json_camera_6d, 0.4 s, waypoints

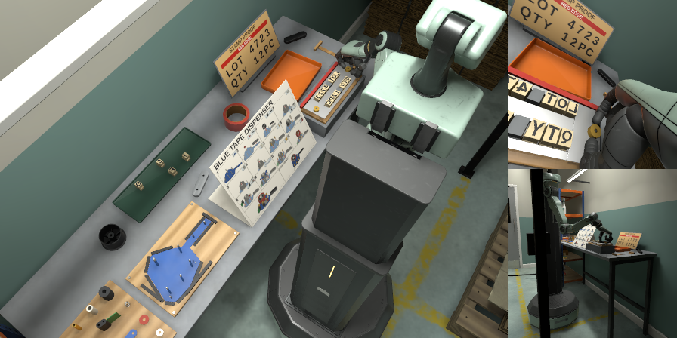R 369 -387 1780, 2 50 87, -63 -67 40, 14, tips 19 32 128, 24 77 130, 8 52 80, -13 49 72. Base. Camera 2296, -2 -50 -87
{"arm": {"position": [0.369, -0.387, 1.780], "rotation": [-0.779, 0.552, -0.298, -0.627, -0.670, 0.397], "gripper": 0.014, "thumb": [0.019, 0.032, 0.128], "index": [0.024, 0.077, 0.130], "middle": [0.008, 0.052, 0.080], "ring": [-0.013, 0.049, 0.072]}, "base": [0.000, 0.000, 0.000]}

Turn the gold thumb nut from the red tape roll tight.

{"arm": {"position": [0.368, -0.387, 1.781], "rotation": [-0.375, 0.809, -0.452, -0.927, -0.317, 0.202], "gripper": 0.004, "thumb": [0.023, 0.039, 0.126], "index": [0.024, 0.072, 0.128], "middle": [0.008, 0.053, 0.084], "ring": [-0.013, 0.049, 0.076]}, "base": [0.000, 0.000, 0.001]}
